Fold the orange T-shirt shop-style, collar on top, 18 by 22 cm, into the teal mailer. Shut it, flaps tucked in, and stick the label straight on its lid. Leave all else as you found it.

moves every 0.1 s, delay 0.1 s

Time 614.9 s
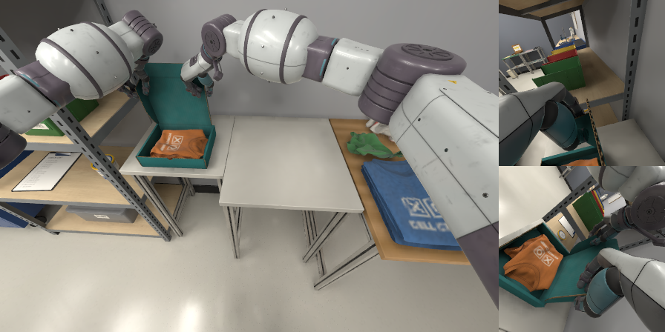C549 R457586423506591541401500515017t521538653i530575654m506577654e571536333 L396585428498596528600500508010t522455651i530427653m505423654e379549311 E500548

R498498502486503502500t501513496i500493498m500497499 L500498500495500500500t501493498i500505499m500504499
R499498502488503502500t501509497i500496498e483498501 L500499500496500500500t501493497i500505498m500504498
R499499501491502502500t501510497i500496499m500498499 L499499500497500500500m500503499
R499498500494502501500 L500499500498500500500t500494498i500507498m500505499
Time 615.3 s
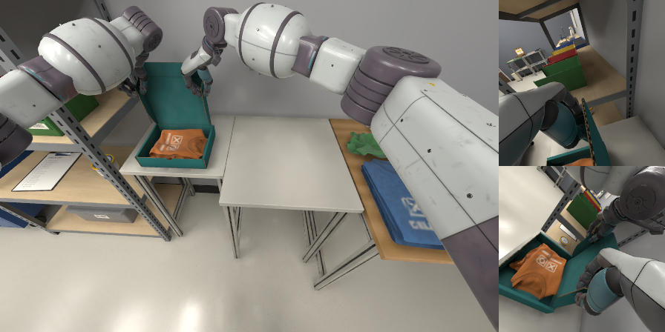C549 R457585423504598522402500519003t522548651i530569652m506574653e563538334 L396585428498598521600500507000t523449649i530430652m506426653e382548313 E500548

Rt501508498i500496500m500497500 Lt500495499
Ri500496499 Lt500496499i500506499
Rt500506499 Lt500496499
Rt501513495i499492497m501496498 Lt501488496i499510497m501506498
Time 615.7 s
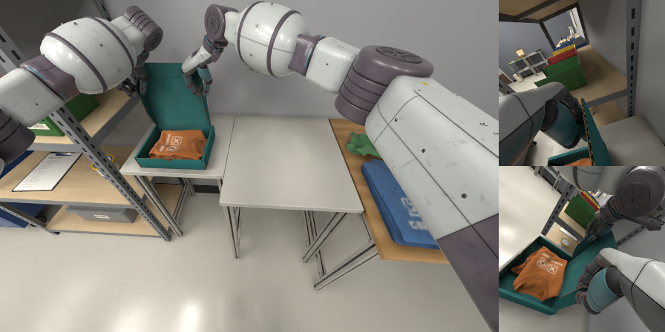C549 R457585423504599516402500521000t522549651i530568652m506572653e561538334 L395585428498598519600501508000t523449650i530431653m506428653e382548313 E500548

Rt502519493i499489496m501494498 Lt501484494i499512495m501507497
Rt502520492i500488496m500493498 Lt502483493i499513495m500508497
Ri500488495 Li500514494m500508497
Rt502514495i500491497m500495498 Lt501489496i500510496m500506498
Rt501512495i499493497m501496498 Lt501491497i500508497m500505498
hold
L500499499t501489496i500509497
R500500499501500500500t502514495i500492497 L500500498501500499500
